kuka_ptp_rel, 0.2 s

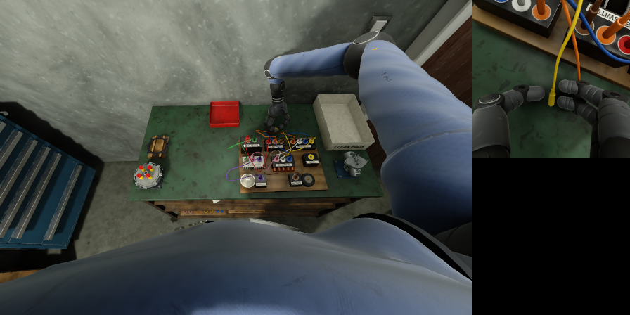R joints 79 17 -123 58 -75 18 19, 787 -253 843, -37 -15 -92, -39 92 1, 22, tips 0 -23 159, 15 22 160, -15 21 160. Torso joints 942. Base. Head 0 62. Camera 125 -4 1738, 46 0 -89, 0 -100 0

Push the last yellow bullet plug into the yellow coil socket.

PTP_REL {A1 -0.10, A2 -0.04, A3 -0.03, A4 0.05, A5 -0.01, A6 -0.17, A7 0.26}
GRIP(21.5)
SET_base({forward 0.0, left 0.1, turn_left 0.06})
